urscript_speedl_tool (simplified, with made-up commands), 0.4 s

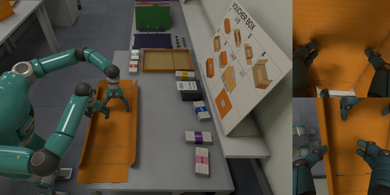R -258 790 639, 3 97 22, 100 -4 1, 66, tips 0 -41 145, 12 43 146, -12 43 147. L -181 851 732, -2 97 -24, 100 2 2, 109, tips 0 63 145, 12 -63 146, -12 -62 147. Base. Camera 871, -1 72 70, 100 1 0

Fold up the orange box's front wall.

right: speedl(in_tool([-0.080, -0.119, -0.116, 0.06, -0.13, 0.54]), a=5)
right: rq_move(117)
right: set_thumb([0.000, -0.004, 0.000])
right: set_index([0.000, 0.000, 0.000])
right: set_middle([0.000, 0.000, 0.000])
left: speedl(in_tool([0.000, 0.000, 0.000, 0.00, 0.00, 0.00]), a=5)
left: rq_move(33)
left: set_thumb([0.000, 0.000, 0.000])
left: set_index([0.000, 0.004, 0.003])
left: set_middle([0.000, 0.000, 0.000])
set_base([0.000, 0.000, 0.000])
